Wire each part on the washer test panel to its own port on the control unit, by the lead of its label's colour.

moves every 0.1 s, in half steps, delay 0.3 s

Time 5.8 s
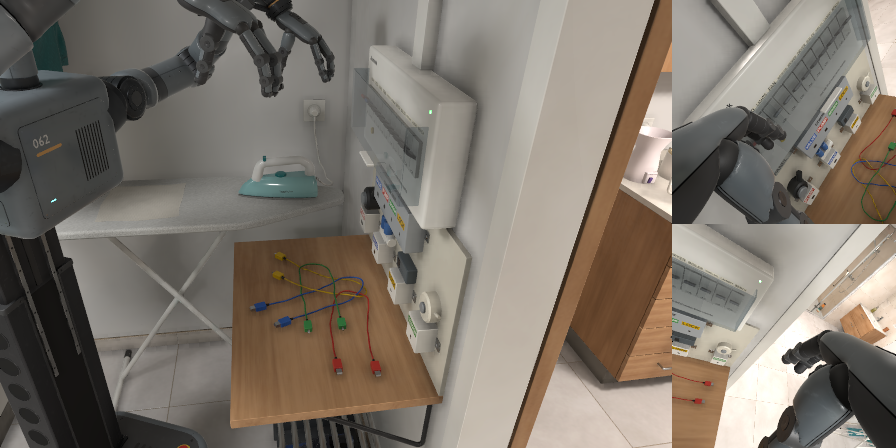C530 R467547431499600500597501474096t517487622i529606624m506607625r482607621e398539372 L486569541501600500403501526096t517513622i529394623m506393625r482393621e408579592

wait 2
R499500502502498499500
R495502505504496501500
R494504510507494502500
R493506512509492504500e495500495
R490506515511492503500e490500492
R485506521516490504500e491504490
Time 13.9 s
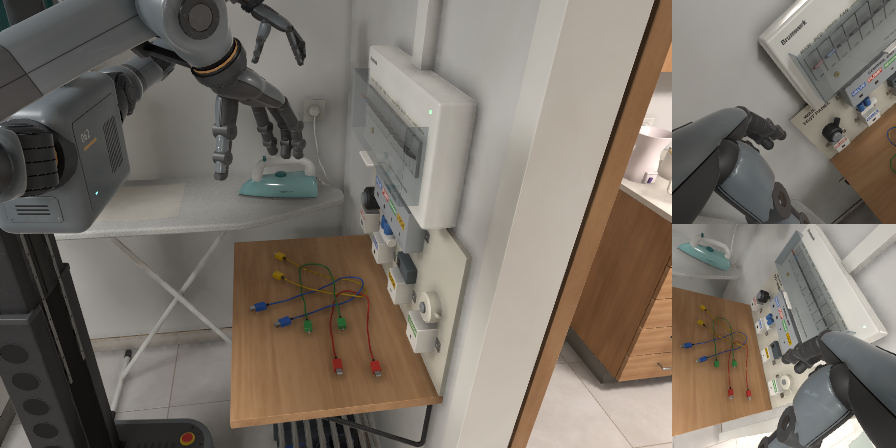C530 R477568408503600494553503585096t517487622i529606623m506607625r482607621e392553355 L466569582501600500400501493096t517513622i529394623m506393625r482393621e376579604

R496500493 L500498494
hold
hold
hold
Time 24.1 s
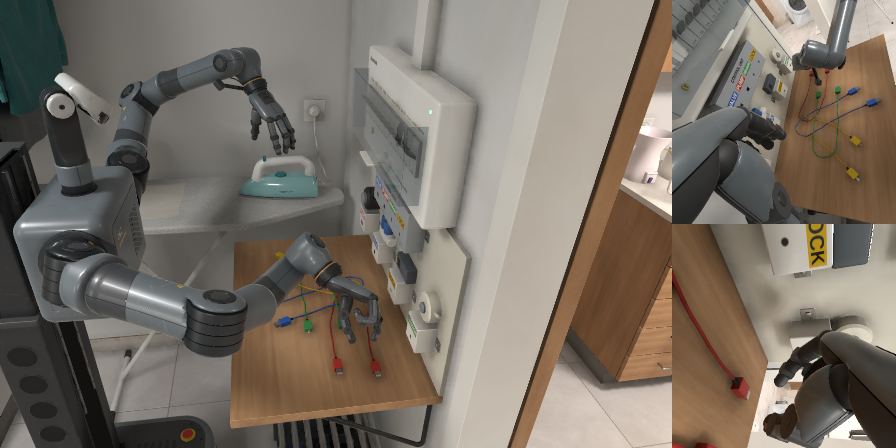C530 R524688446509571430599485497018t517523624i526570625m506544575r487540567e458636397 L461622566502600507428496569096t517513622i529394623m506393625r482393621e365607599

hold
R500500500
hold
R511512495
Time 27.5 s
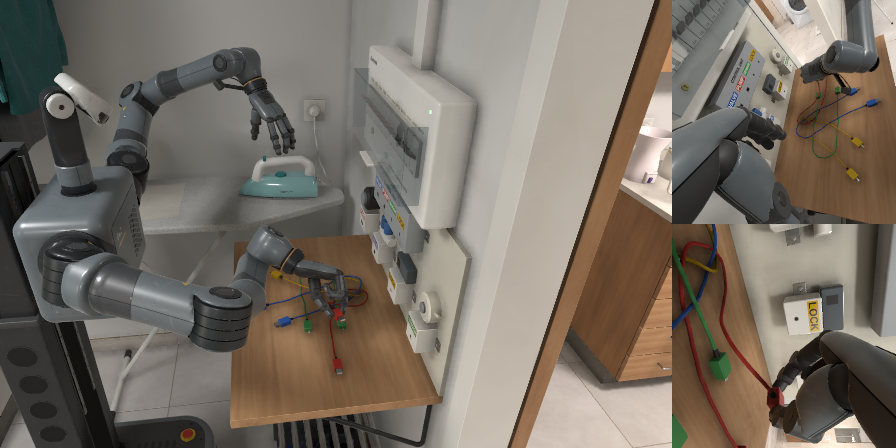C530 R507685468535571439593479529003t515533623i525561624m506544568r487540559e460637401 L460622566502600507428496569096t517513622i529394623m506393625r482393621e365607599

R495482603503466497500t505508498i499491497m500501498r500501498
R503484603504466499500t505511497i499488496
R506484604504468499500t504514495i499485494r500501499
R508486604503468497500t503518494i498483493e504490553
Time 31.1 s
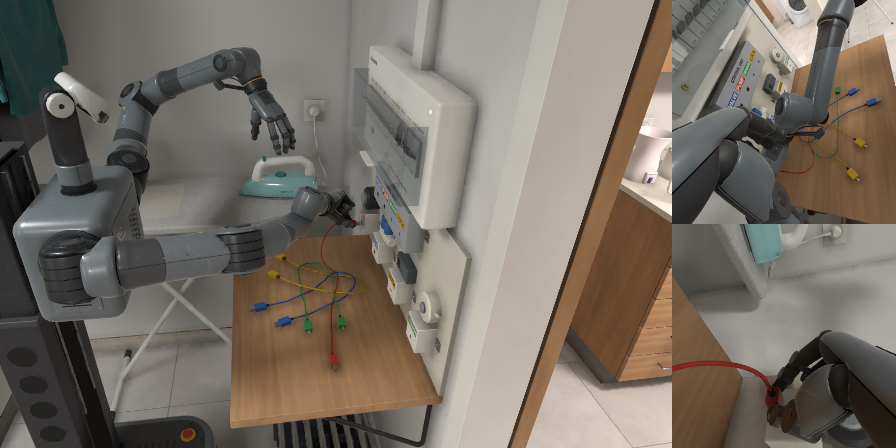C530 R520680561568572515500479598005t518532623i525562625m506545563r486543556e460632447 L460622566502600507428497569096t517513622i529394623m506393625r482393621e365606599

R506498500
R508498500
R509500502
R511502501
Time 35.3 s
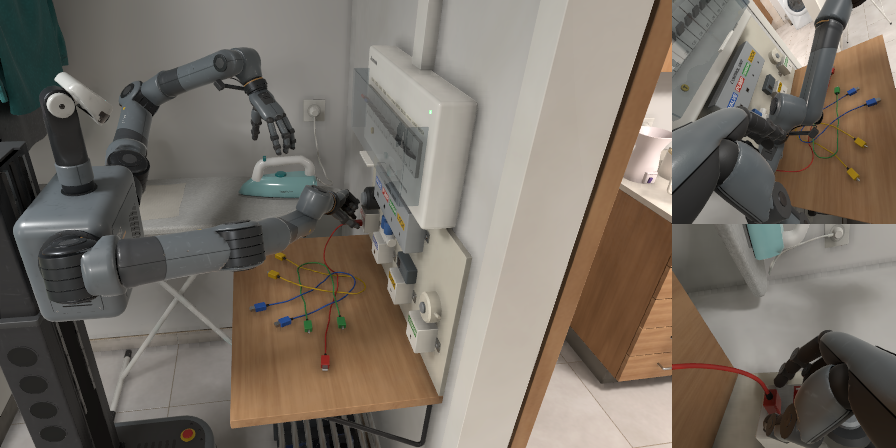C530 R523678561569571516498480598017t517523624i526570625m506544574r487540566e460632449 L461622566502600507429497570096t517513622i529394623m506393625r482393621e365606599

R488498443501536502500
R497508430501538502500
R496510426501536502500
R495508429498536501500e504492476
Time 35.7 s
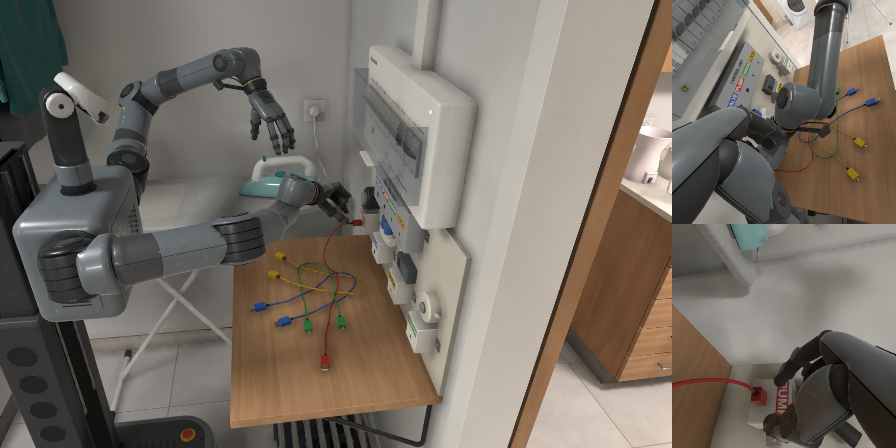C530 R516671554570571501519480596018t517523624i526570625m506544575r487540567e461625444 L460622566502600507429497570096t517513622i529394623m506393625r482393621e365606599

R495510431499538502500e502492479
R497510430501538502500e503498481
R497510428499536502500e503500481
R499510428499536502500e502500485
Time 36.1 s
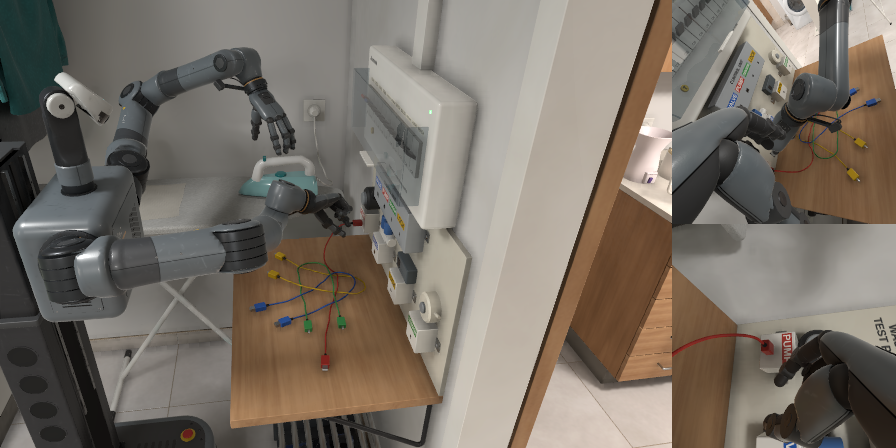C530 R515673538567572482545480587018t517523624i526571625m506544575r487540567e462625438 L461622566502600507429497570096t517513622i529394623m506393625r482393621e365606599

R499512428499538502500e502500483
R497512428499538502500
R497510428501538502500
R499510428501538502500
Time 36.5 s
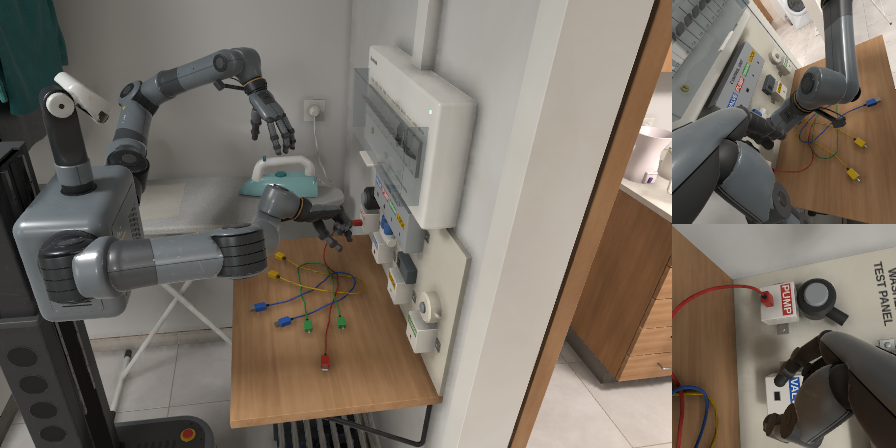C530 R515675522559573465567480572018t517523624i526571625m506544575r487540567e463624433 L461622566502600507429497570096t517513622i529394623m506393625r482393621e364606599

R499510428499536502500
R501510427499536502500e501504481
R499510428499538502500e500500485
R499512428499538502500
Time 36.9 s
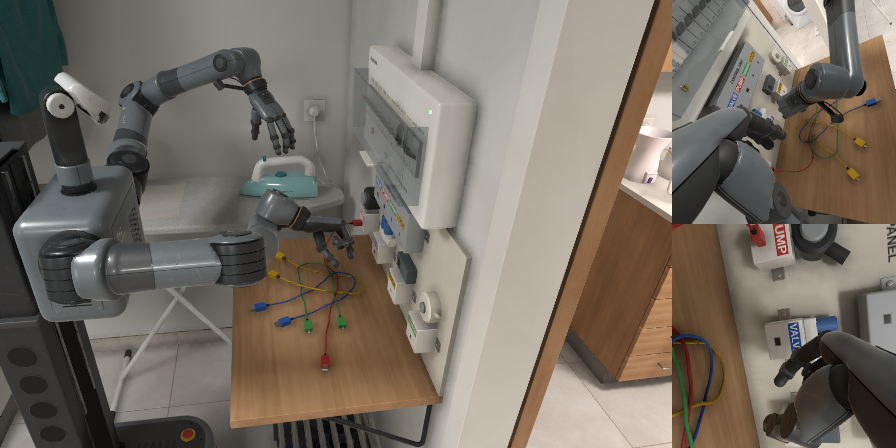C530 R513678506546574451584481550018t517523624i526571625m506544575r487540567e463626429 L461622566502600507429497570096t517513622i529394623m506393625r482393621e365606599

R499512430499536502500
R499522438501536502500
R501532450500536500500
R502546468499534502500
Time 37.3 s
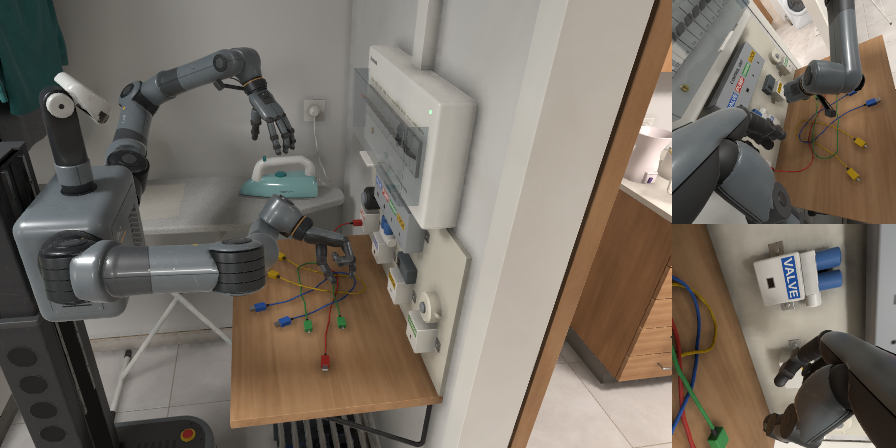C530 R513680489529574440595483525018t517523624i526571625m506544575r487540567e464627424 L460622566502600507429497570096t517513622i529394623m506393625r482393621e365606599

R504552484499528502500e502520531
R503534495500516500500e500502523
R500510500500506500500
hold
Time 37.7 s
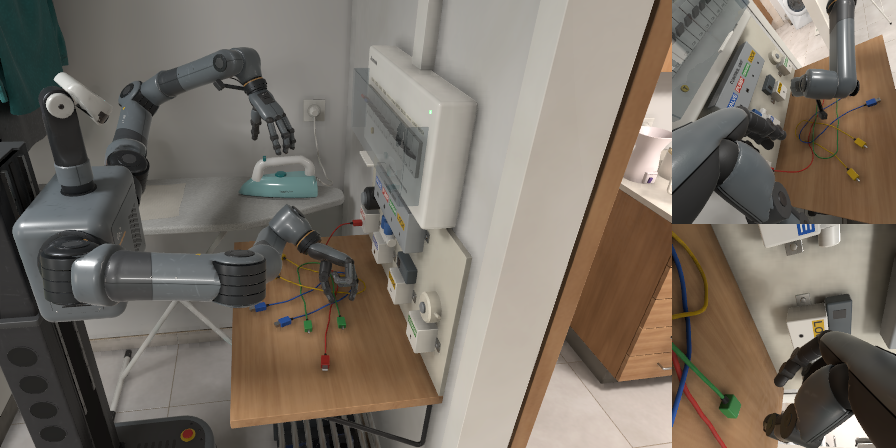C530 R512688479512575435599484500018t517523624i526571625m506544575r487540567e464633424 L461622566502600507429497570096t517513622i529394623m506393625r482393621e365606599

hold
hold
hold
R504522493498500499500
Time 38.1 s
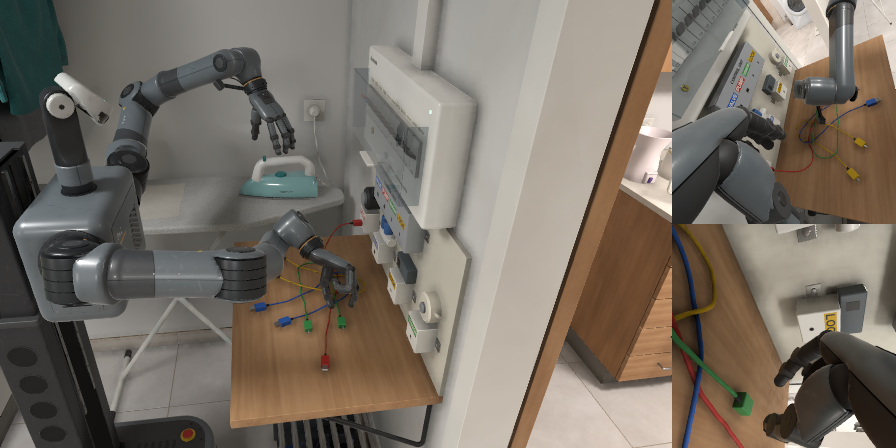C530 R512691479508575434599484495018t517523624i526571625m506544575r487540567e464633427 L460622566502600507429497570096t517513622i529394623m506393625r482393621e365607599

R506542486498502499500
R503544489
R501534496
R499526498
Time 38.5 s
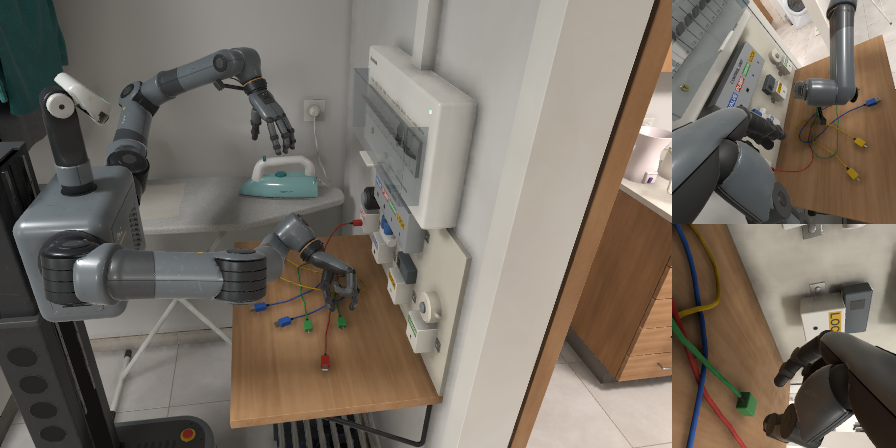C530 R513694478508574433598484494018t517523624i526571625m506544575r487540567e464634427 L460622566502600507429497570096t517513622i529394623m506393625r482393621e365607599

R499520498
R500512500
R500504500
hold
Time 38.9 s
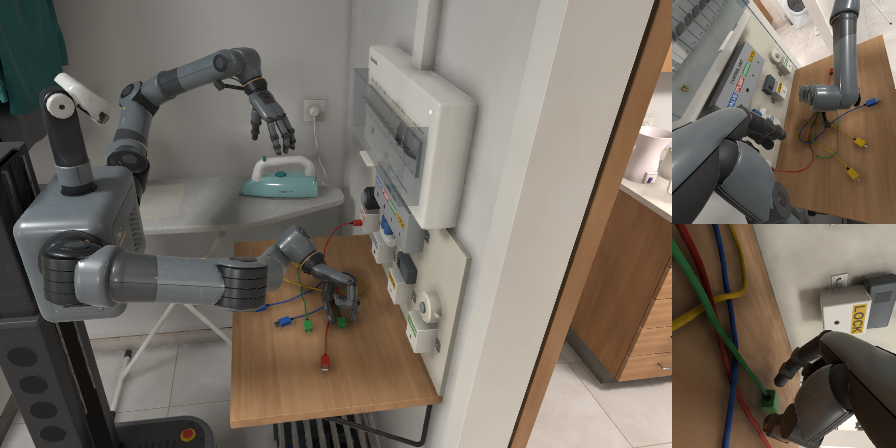C530 R513701477508574433598484494018t517523624i526571625m506544575r487540567e464639427 L461622566502600507429497570096t517513622i529394623m506393625r482393621e365607599

hold
Rt501506500i499494500
hold
Ri499494500
Rt501505500i499493500
Rt501505500i499494500
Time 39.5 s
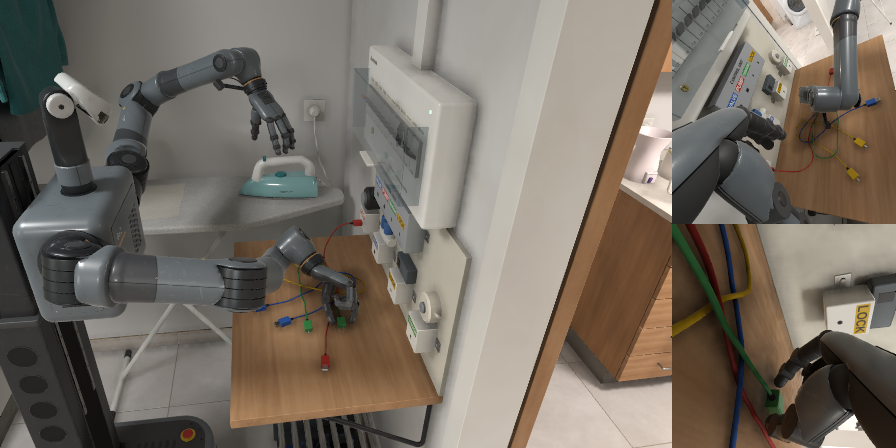C530 R513702477508574433598484494014t515525624i525568625m506544575r487540567e463639428 L460622566502600507429497570096t517513622i529394623m506393625r482393621e365607599

Rt501505500i499493499
Rt501501500
Rt501509497i499487496m500500499r500500499
Rt502519493i498478491m500500497r500500497
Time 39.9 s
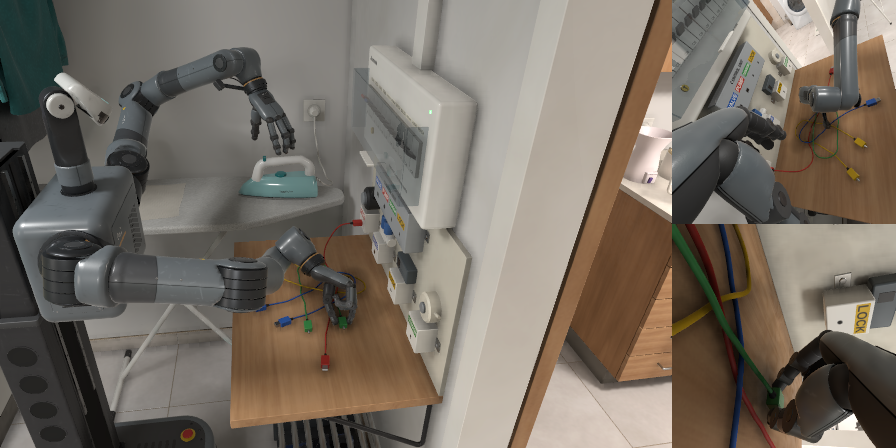C530 R513702477508574433598483494006t516530624i525563626m506544575r487540567e463639427 L460622566502600507429497570096t517513622i529394623m506393625r482393621e365607599

Rt504527489i498473487
R498492507t504525490m500500497r500500497
R493474521t506524491i498473487m500500497r500500497
R493456527499492498500t507521493i498476489m500500497r500500497
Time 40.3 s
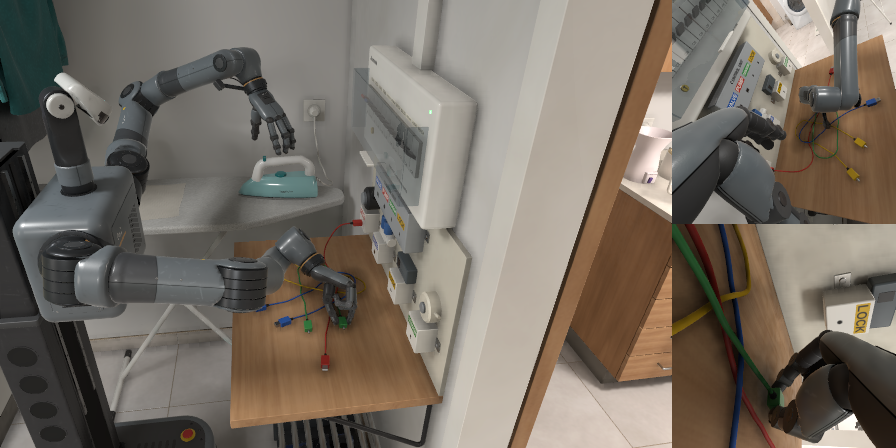C530 R513702477508574433598483494003t515532623i525560625m506544573r487540565e463639427 L460622566502600507429497570096t517513622i529394623m506393625r482393621e365607599

R493448519499478498500t508513496i499483493m500500497r500500497e502462483
R494446508501468498500t507510497i499487495m500500497r500500497e503452460
R496446499503464497500m500500497e499452451
R498450492503464497500t505512497m500500497r500501497
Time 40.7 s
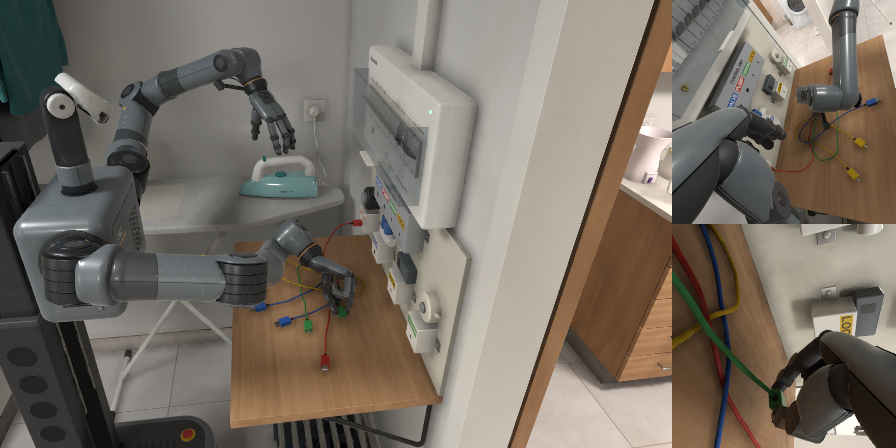C530 R512696481512574433599483499002t513533623i525560625m506544570r487540561e464637429 L461622566502600507429497570096t517513622i529394623m506393625r482393621e365607599

R502454485501466498500t504513497m500500497
R504464478501466498500t504516496i499485495
R509470471503464495500t503514496i499487495m500501498r500501499
R514478461503464497500t504516495i499485494r500502499
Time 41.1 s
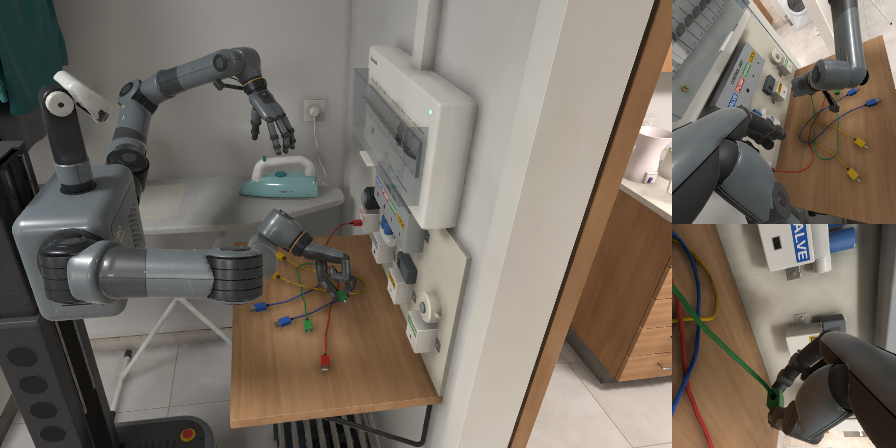C530 R512684481531574441595480525004t516531623i525560625m506544566r487541558e463627418 L461622566502600507429497570096t517513622i529394623m506393625r482393621e364605599

R518484452501466498500t504518494i499481492
R518488445501466498500t504520493i498479491
R518490445503464497500t504523492i498477490
R521490447503464497500t505525491i498475489e442490418
